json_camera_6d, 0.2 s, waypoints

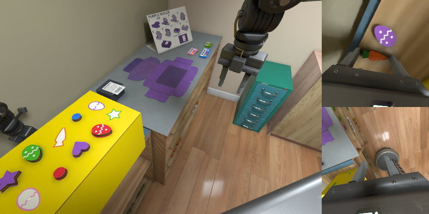R 226 -69 511, 0 68 73, 81 43 -40, 50. L -584 156 740, 3 54 84, 99 12 -11, 86. Base. Head -18 47. Camera 675, 0 -68 -73
{"right": {"position": [0.226, -0.069, 0.511], "rotation": [0.586, -0.592, 0.554, 0.810, 0.426, -0.403], "gripper": 0.050}, "left": {"position": [-0.584, 0.156, 0.740], "rotation": [0.164, -0.830, 0.533, 0.986, 0.122, -0.113], "gripper": 0.086}, "base": [0.000, 0.000, 0.000], "head": [-0.316, 0.817]}

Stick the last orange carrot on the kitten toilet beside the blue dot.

{"right": {"position": [0.226, -0.069, 0.512], "rotation": [0.586, -0.591, 0.554, 0.810, 0.426, -0.403], "gripper": 0.050}, "left": {"position": [-0.584, 0.156, 0.741], "rotation": [0.163, -0.830, 0.534, 0.986, 0.122, -0.113], "gripper": 0.064}, "base": [0.000, 0.000, 0.000], "head": [-0.316, 0.817]}
